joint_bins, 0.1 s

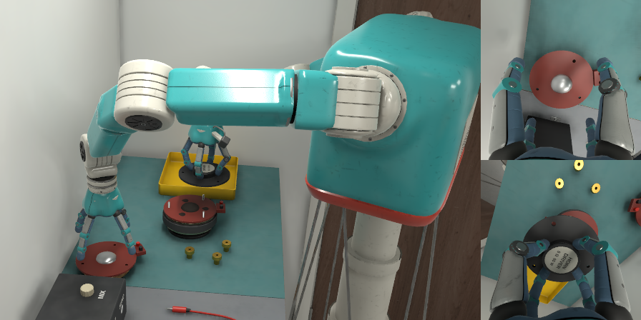R joints 58 5 -52 79 51 -104 59, 422 21 162, 0 0 -100, 98 18 0, 51, tips 0 -31 123, 32 0 123, 0 33 123, -32 0 123. L joints 82 43 -116 72 -72 48 -54, 518 283 77, 0 0 -100, -5 -100 0, 126, tips 0 73 123, 73 0 123, 0 -73 123, -73 0 123. Torso joints 610. Base. Camera -169 1128 801, 37 -82 -44, -90 -44 7

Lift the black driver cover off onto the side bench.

127 144 117 149 138 133 140 73 128 128 128 128 128 128 128 128 128 128 128 128 128 128 128 128 128 128 128 255 128 128 128 128 128 128 128 128 128 128 128 128 128 128 128 128
